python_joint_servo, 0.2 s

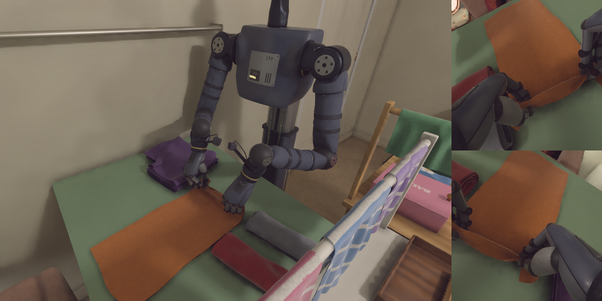R joints 12 13 -40 109 10 -87 55, 423 -20 850, -26 26 -93, 95 -8 -29, 0, tips 15 36 125, 20 51 126, 3 50 125, -13 47 121, -28 49 109. L joints 2 13 -18 113 19 -87 26, 420 120 850, -30 -22 -93, -96 7 29, 3, tips 16 -42 123, 21 -60 125, 4 -60 124, -13 -56 121, -28 -58 109. Torso joints 789. Base. Camera 909 486 1441, -66 -54 -53, -65 76 3
right.servo_j([0.215, 0.221, -0.700, 1.895, 0.182, -1.513, 0.954])
right.gripper.move(0.000)
right.move_thumb(0.015, 0.036, 0.125)
right.move_index(0.020, 0.051, 0.126)
right.move_middle(0.003, 0.050, 0.125)
right.move_ring(-0.013, 0.047, 0.121)
right.move_little(-0.028, 0.049, 0.109)
left.servo_j([0.037, 0.234, -0.306, 1.976, 0.325, -1.519, 0.445])
left.gripper.move(0.003)
left.move_thumb(0.016, -0.042, 0.123)
left.move_index(0.021, -0.060, 0.125)
left.move_middle(0.004, -0.060, 0.124)
left.move_ring(-0.013, -0.056, 0.121)
left.move_little(-0.028, -0.058, 0.109)
torso.move(0.789)
base.move(0.000, 0.000, 0.000)

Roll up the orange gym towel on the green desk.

right.servo_j([0.246, 0.212, -0.687, 1.850, 0.240, -1.537, 0.945])
right.move_thumb(0.020, 0.074, 0.106)
right.move_index(0.019, 0.029, 0.116)
right.move_middle(0.005, 0.041, 0.120)
right.move_ring(-0.013, 0.048, 0.122)
left.servo_j([0.071, 0.224, -0.310, 1.937, 0.339, -1.572, 0.450])
left.gripper.move(0.000)
left.move_thumb(0.016, -0.052, 0.119)
left.move_index(0.020, -0.052, 0.122)
left.move_middle(0.005, -0.058, 0.124)
